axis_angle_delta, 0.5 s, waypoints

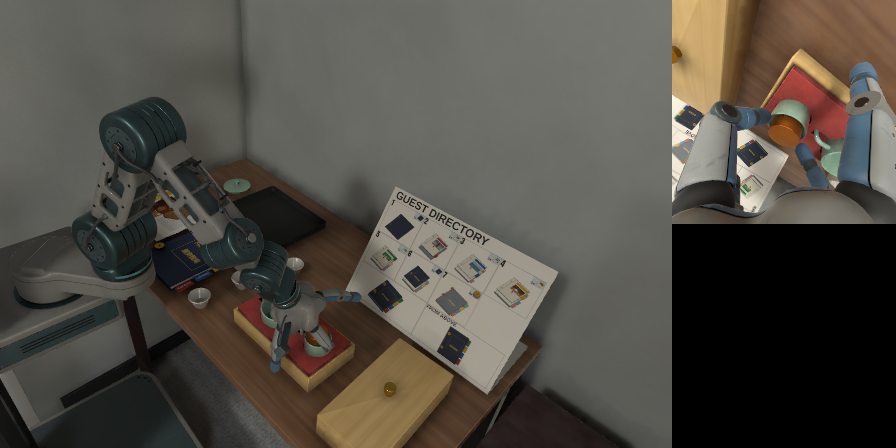R 433 -424 876, 45 -6 -89, 12 99 0, 54, tips 0 -37 157, 110 0 149, 0 36 157, -110 0 149. Base. Camera -27 -922 1651, 57 58 -59, 75 -66 7

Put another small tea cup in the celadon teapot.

position: 0.0 0.0 2.2; gripper: 5.6; thumb: 0.0 -0.1 0.0; index: 1.4 0.0 -1.1; middle: 0.0 0.1 0.0; ring: -1.3 0.0 -1.1
base: 0.0 0.0 0.0
